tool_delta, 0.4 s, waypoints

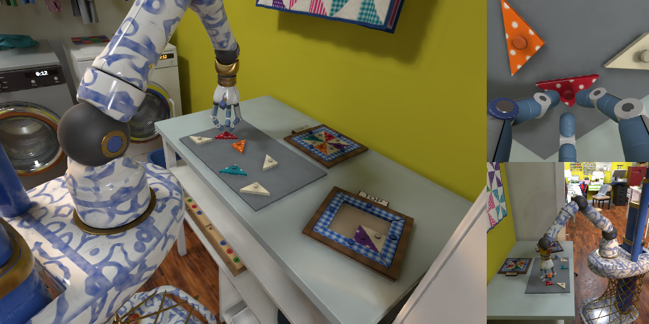R -39 467 888, 0 100 0, -82 0 58, 20, tips 0 -18 146, 16 9 146, -16 9 146. Base. Camera 520, 2 57 82, 100 -4 0

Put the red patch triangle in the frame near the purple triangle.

R501500520500500499501t500500500i500500500m500500500 B500500500
